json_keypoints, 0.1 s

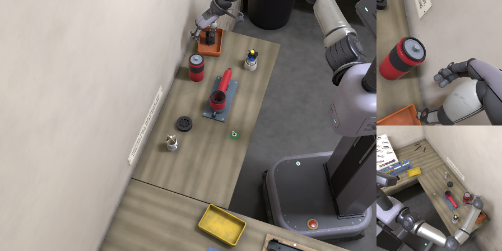R 485 -414 132, 3 2 -100, 96 26 3, 48, tips 12 10 105, 20 71 105, 5 69 105, -9 33 55. Camera 627 664 1480, -3 -47 -88, -99 11 -3
{"arm": {"points": [481.7, -415.9, 251.7, 452.4, -422.3, 130.7, 517.6, -404.7, 132.8], "thumb": [12.4, 10.1, 104.6], "index": [19.7, 70.9, 105.4], "middle": [5.3, 69.4, 105.1], "ring": [-8.8, 33.4, 55.4]}}

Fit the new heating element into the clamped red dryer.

{"arm": {"points": [506.8, -358.1, 264.4, 479.5, -362.1, 143.5, 540.9, -349.5, 145.5], "thumb": [12.9, 14.4, 104.1], "index": [19.7, 68.8, 105.2], "middle": [5.3, 66.9, 104.6], "ring": [-8.8, 33.4, 55.5]}}
